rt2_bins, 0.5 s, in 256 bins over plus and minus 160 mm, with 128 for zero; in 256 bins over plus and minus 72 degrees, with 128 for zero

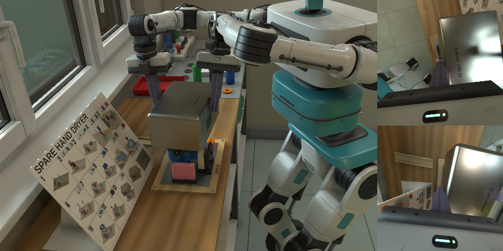R 508 -173 210, -7 5 -100, -82 56 9, 0. L 352 -72 207, 24 21 -95, 81 -58 8, 0. Base. Camera 741 933 764, -25 -83 -50, -94 33 -8

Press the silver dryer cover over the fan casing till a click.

0 128 128 128 128 128 128 254 128 128 128 128 128 128 255 128 128 133
